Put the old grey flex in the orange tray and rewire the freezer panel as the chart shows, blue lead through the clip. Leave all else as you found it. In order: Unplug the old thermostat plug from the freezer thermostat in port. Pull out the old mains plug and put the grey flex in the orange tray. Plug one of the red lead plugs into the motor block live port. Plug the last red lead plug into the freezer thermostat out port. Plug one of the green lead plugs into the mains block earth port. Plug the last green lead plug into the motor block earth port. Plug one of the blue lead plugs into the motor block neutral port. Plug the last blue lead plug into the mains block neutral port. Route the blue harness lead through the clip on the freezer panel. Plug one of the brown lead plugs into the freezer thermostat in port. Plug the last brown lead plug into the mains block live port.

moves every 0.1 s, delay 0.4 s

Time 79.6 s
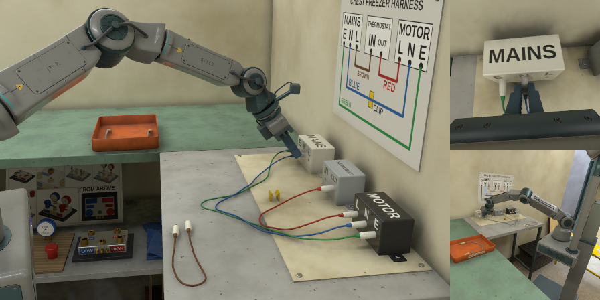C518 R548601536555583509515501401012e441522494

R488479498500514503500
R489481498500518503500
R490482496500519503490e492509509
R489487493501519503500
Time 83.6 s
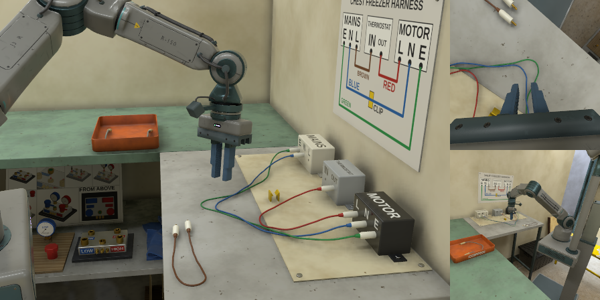C518 R499597483492599492426500567020e421507496

hold
R500508499
R500517497
R501522497
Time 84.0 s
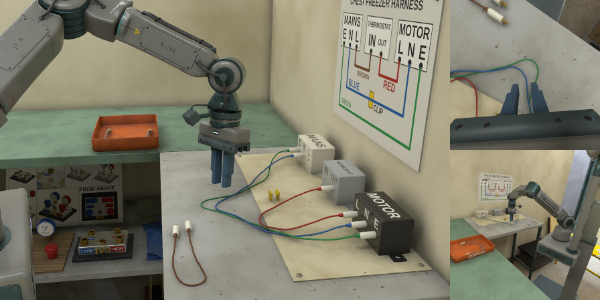C518 R499599483493600493430500571020e421507496

R501520498
R502515500
R502510502
R505505506
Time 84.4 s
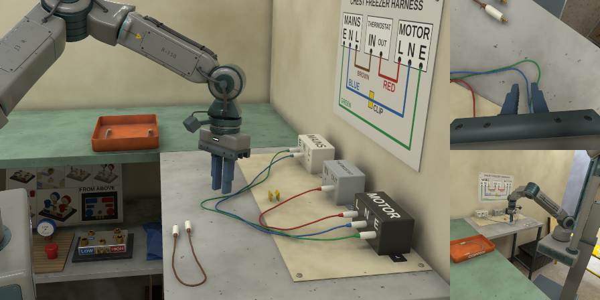C518 R499605483493599493430500571020e423510497

R507502510
R509501512e504510504
R508501511
R505501506
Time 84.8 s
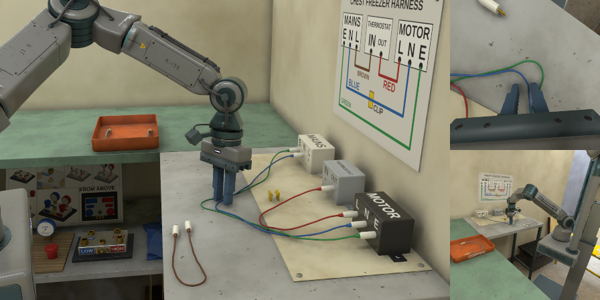C518 R500609483493600493430500571020e425512498

R503502503500500500480
hold
hold
hold
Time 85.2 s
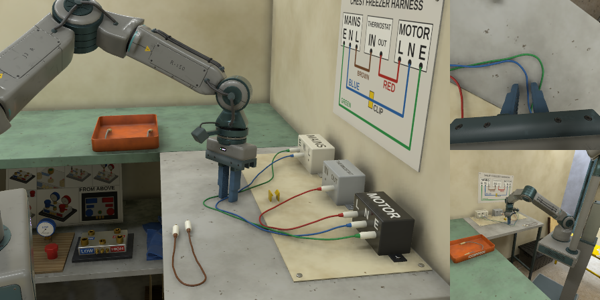C518 R503609488493599493429500571021e426515499

R501496498
R501488498
R503479498500498500500
R507474497500494500500
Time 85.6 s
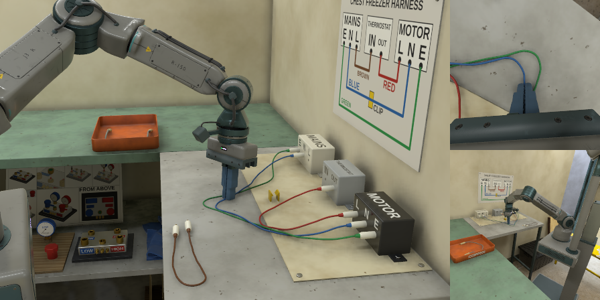C518 R503609488493599493429500571001e426516499

R513478495500489500500
R517489493500485500500
R520498492500482500500
R521501492500482500500
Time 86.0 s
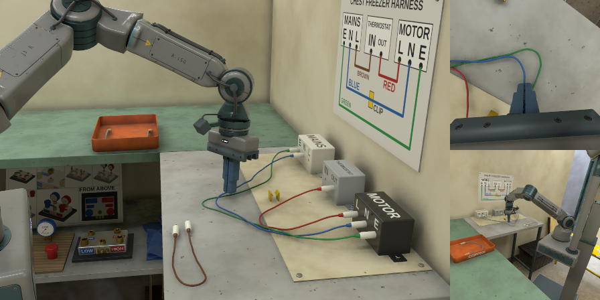C518 R505602487493599493427500568001e426512497

R522500492500482500500
R521500492500481500500
R521500491499481500500
R521501492500482500500e515506493
